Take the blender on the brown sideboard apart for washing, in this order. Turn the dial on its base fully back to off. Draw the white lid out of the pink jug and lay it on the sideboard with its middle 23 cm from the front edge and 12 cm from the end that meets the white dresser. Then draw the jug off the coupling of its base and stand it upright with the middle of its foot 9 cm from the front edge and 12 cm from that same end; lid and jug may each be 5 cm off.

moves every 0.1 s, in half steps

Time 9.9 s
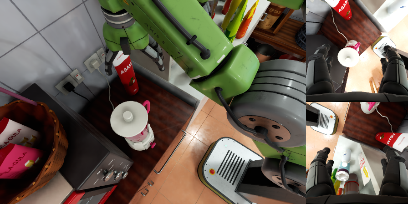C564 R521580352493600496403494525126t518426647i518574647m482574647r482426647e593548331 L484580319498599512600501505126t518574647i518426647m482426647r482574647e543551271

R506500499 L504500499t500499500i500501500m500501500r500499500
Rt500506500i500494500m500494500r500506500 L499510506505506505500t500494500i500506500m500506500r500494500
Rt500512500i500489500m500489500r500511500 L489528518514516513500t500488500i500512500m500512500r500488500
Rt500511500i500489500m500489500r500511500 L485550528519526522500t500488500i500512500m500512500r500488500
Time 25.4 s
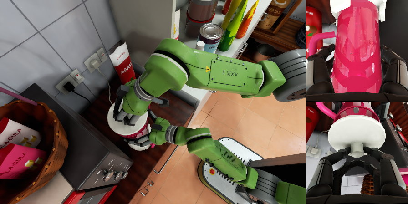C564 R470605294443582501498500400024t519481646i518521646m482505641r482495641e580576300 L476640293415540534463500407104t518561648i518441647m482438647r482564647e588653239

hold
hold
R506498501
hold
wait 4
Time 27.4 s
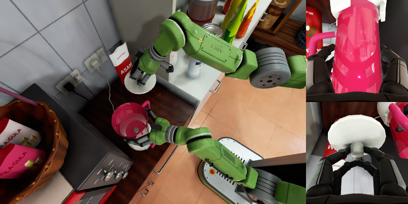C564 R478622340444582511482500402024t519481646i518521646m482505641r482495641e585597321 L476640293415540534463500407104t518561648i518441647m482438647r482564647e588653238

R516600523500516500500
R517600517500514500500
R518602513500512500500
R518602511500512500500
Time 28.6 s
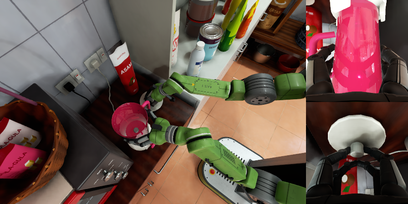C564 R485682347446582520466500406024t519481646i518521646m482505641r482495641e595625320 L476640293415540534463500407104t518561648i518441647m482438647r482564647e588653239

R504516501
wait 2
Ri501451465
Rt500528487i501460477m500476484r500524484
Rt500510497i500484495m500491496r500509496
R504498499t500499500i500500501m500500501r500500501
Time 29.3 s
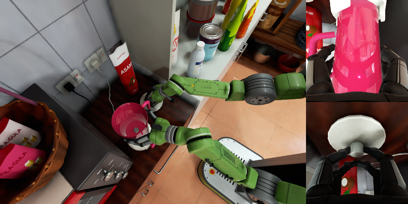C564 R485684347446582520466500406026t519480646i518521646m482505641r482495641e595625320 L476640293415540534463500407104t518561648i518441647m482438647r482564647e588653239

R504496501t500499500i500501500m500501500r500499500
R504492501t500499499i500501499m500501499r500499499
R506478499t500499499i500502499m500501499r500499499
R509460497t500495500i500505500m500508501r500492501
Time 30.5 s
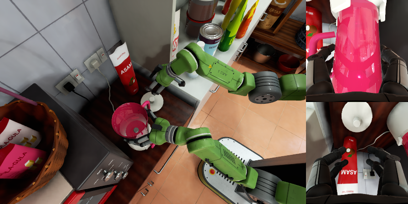C564 R493641345446582518468500405051t519467647i518533646m482532647r482468646e597622320 L476640293415540534463500407104t518561648i518441647m482438647r482564647e588653239

R523388496500498500500
R523390496500498500500e489444504 Le498502502
R521392496500498500500
R521400496500498498500r500499500
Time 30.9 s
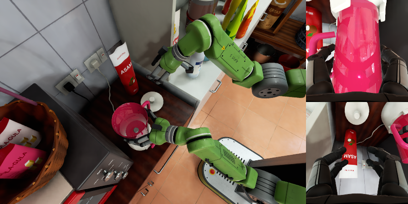C564 R497619344445582517470500405051t519467647i518533646m482533647r482468646e595612321 L476640293415540534463500407104t518561648i518441647m482438647r482564647e588653239

R519418497500498498500
R514436498500498500500
R508464499
hold
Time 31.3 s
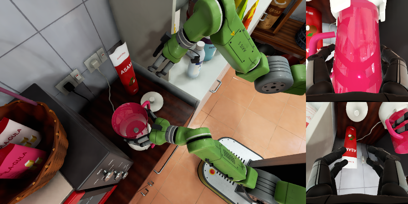C564 R499608343445582517471500404051t519467647i518533646m482533647r482467646e593604321 L476640293415540534463500407104t518561648i518441647m482438647r482564647e588653239

hold
hold
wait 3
R502498500
hold
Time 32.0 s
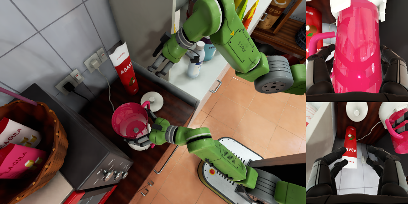C564 R499608343445582517471500404051t519467647i518533646m482533647r482467646e593604321 L476640293415540534463500407104t518561648i518441647m482438647r482564647e588653239

hold
Lt500462499
hold
L504492499
L504486499
L504476501
L504468501502500502500
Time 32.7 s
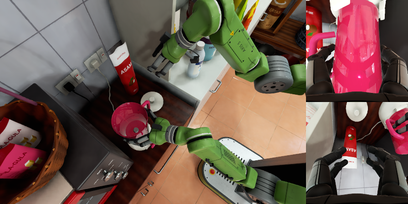C564 R498608343445582517471500404051t519467647i518533646m482533647r482467646e593604321 L476639293415540534463500407104t518561648i518441647m482438647r482564647e587653239

L504466501
L504466499
L504468501
L502472500
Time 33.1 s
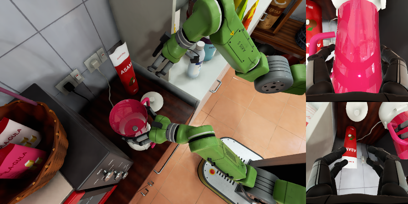C564 R498608343445582517471500404051t519467647i518533646m482533647r482467646e593604321 L476632293414539534463500407104t518561648i518441647m482438647r482564647e585651240

L502484500
hold
hold
L527490517
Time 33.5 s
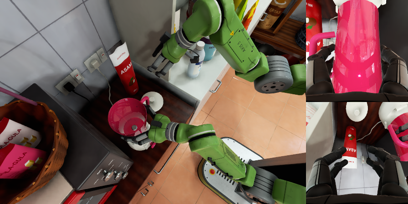C564 R498608343445582517471500404051t519467647i518533646m482533647r482467646e593604321 L476631293414539534463500407104t518561648i518441647m482438647r482564647e584651241

L551484535500502500500
L571482547500504500500
L581486547500508500500
L585496545500510500500
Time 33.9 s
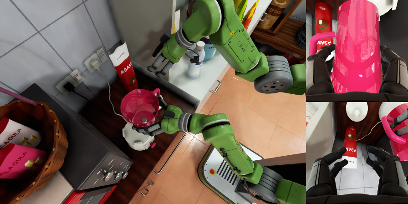C564 R499608344445582517471500404051t519467647i518533646m482533647r482467646e593604321 L488629302415539536461500408104t518561648i518441647m482438647r482564647e589651241

R504498499 L584506541500512500500
L583524539500514500500
L577538538500514500500
L565556536500516500500
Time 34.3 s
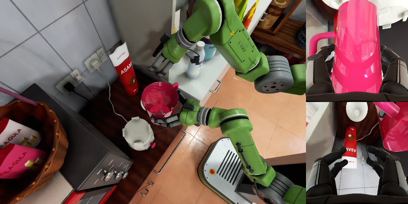C564 R499608343445582517471500404051t519467647i518533646m482533647r482467646e593604321 L505633310419540543453500412104t518561648i518441647m482438647r482564647e598653236

L555568534500516500500
L543576530500514500500
L536582529500512500500
L526586527500510500500
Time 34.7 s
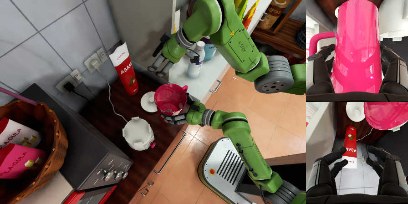C564 R499608343445582517471500404051t519467647i518533646m482533647r482467646e593604321 L514649317424540551444499417104t518561648i518441647m482438647r482564647e604656229

L522586526500508500500
L515576521500506500500
L512564514t500463499m500566490
L507548507
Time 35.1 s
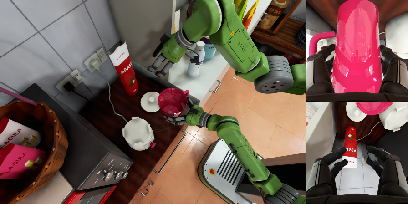C564 R499608343445582517471500404051t519467647i518533646m482533647r482467646e593604321 L517666322426540554441499419104t518561648i518441647m482438647r482564647e606658226

L506534503
L504514501
hold
hold
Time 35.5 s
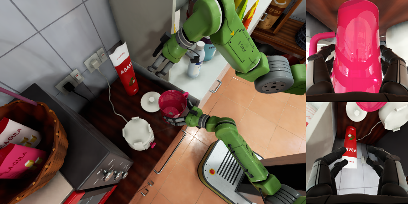C564 R499608343445582517471500404051t519467647i518533646m482533647r482467646e593604321 L518670323426540554441499419104t518561648i518441647m482438647r482564647e606659225

hold
L502502498t500473501i500548496m500551497r500446497
L504502499t500491502i500516502m500518503r500481503
L507500497t500501500i500499500m500499500r500501500
Lt500501500i500499500m500499500r500501500
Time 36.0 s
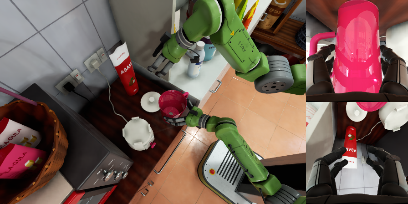C564 R499608343445582517471500404051t519467647i518533646m482533647r482467646e593604321 L518671322426540554441499419108t518563648i518439647m482436647r482566646e606659225

Lt500501500i500498500m500498500r500501500
L505498497t500502500i500498500m500498500r500501500
L507498497t500506500i500494501m500495501r500504501
L509494495t500510499i500489500m500492500r500507500
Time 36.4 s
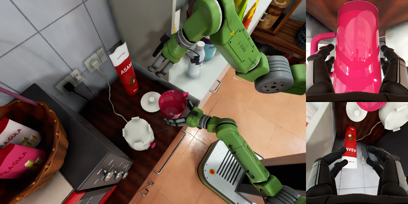C564 R499608343445582517471500404051t519467647i518533646m482533647r482467646e593604321 L518671322426540554441499419118t518568648i518434648m482432647r482570647e607659224

L518490489t500508499
L530482479
L546474469
L556470459
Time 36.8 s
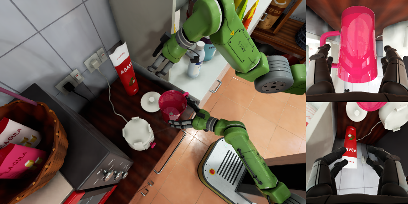C564 R499608343445582517471500404051t519467647i518533646m482533647r482467646e593604321 L526667317426540554441499419126t518574647i518426647m482426647r482575646e609658219

L563466454
L565464454
L558468461
L544474469
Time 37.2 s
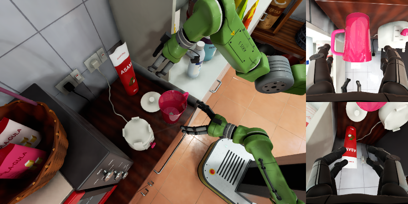C564 R499608343445582517471500404051t519467647i518533646m482533647r482467646e593604321 L538660308426540554441499420126t518574647i518426647m482426647r482575646e613654206

L525486482
L511494494
hold
hold
L502500500
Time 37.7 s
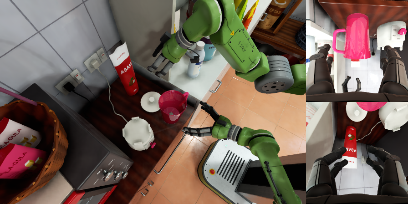C564 R499608343445582517471500404051t519467647i518533646m482533647r482467646e593604321 L540659306426540554441499419126t518574647i518426647m482426647r482575646e613653203

hold
hold
L502502498
hold
hold
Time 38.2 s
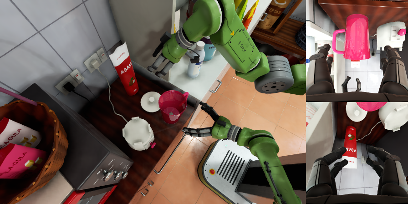C564 R499608343445582517471500404051t519467647i518533646m482533647r482467646e593604321 L540659306426540554441499419126t518574647i518426647m482426647r482575646e614653203

L504498501
hold
hold
hold
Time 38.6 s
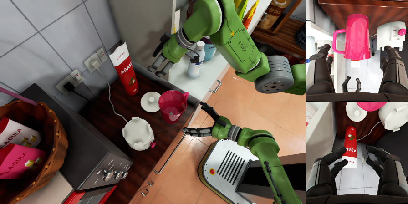C564 R499608343445582517471500404051t519467647i518533646m482533647r482467646e593604321 L540659306426540554441499419126t518574647i518426647m482426647r482575646e613653203

hold
hold
hold
hold
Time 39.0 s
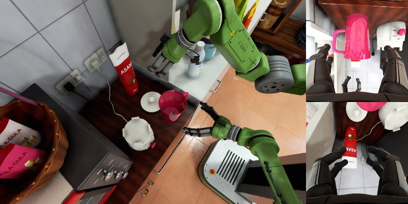C564 R499608343445582517471500404051t519467647i518533646m482533647r482467646e593604321 L540659306426540554441499419126t518574647i518426647m482426647r482575646e613653203

done
